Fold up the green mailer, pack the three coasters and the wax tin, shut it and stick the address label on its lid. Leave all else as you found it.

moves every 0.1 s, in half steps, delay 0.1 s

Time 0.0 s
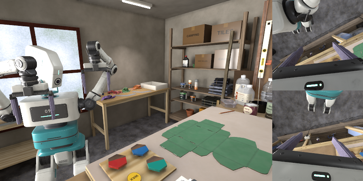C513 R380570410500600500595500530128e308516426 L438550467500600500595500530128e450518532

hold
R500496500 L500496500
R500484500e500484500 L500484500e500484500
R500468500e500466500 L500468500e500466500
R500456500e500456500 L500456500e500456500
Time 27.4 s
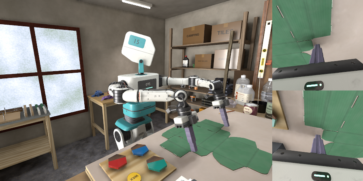C513 R566612402521594474578500562000e478548437 L641612462521594474579500562000e622552555

R506528495 L503528492
R513516505 L492514488
R520504514 L482504486
R517490512 L482492486
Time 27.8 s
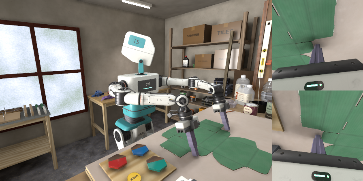C513 R568616402521594473578500562000e480552438 L641616460522594474578499562000e621555553

R509476505 L488480490
R508464507501500497500 L489464492498500501500
R513458514 L486458489
R522456518 L479456484
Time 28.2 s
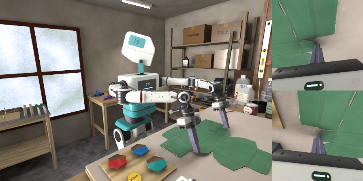C513 R569611403520594473578501562000e482550438 L639611459522594474578499562000e620553551

R521462516503498496500e512480505 L479462484497502504500
R496488495511494486500e464496491 L504486503489506514500
R466510472518490478500e423522480 L532508524482510522500
R467510474512494483500 L534510524486508518500
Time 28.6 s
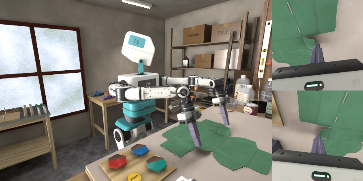C513 R570606404527594478577493564000e481547438 L639606459515594469580507560000e620551552

hold
R500498500502500499500
hold
hold
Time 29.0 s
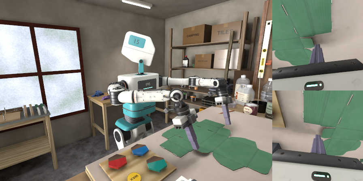C513 R567607401532593483575486565000e474550436 L642607461509593464581514557000e623554558

R503530501510494488500 L499530498490504512500
R506554504519488475500 L496556495482510522500
R512546505522488472500 L490546489483510524500
R521514512520488472500 L480514483484510521500
